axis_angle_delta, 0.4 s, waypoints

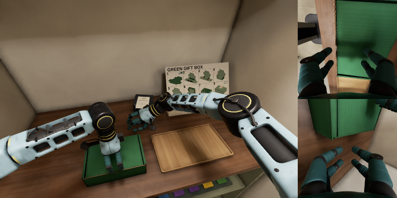R 612 -39 911, 10 76 -65, -12 65 75, 19, tips 18 -18 131, 19 18 131, -19 18 131, -19 -18 131. L 446 46 929, -6 -3 -100, 100 7 -6, 72, tips 19 45 131, 19 -44 131, -19 -44 131, -19 44 131. Base. Head -13 38. Camera 140 -20 1443, 77 -17 -62, -22 -98 0

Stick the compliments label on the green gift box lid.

right position: 4.8 1.1 2.4; rotation: -0.21 -0.97 0.10 29.7; gripper: 2.0; index: 0.0 0.0 0.0; middle: 0.0 0.0 0.0; ring: 0.0 0.1 0.0
left position: 1.7 1.5 1.7; rotation: -0.38 0.34 0.86 22.9; gripper: 7.4; thumb: 0.0 0.1 0.0; index: 0.0 -0.1 0.0; middle: 0.0 -0.1 0.0; ring: 0.0 0.1 0.0
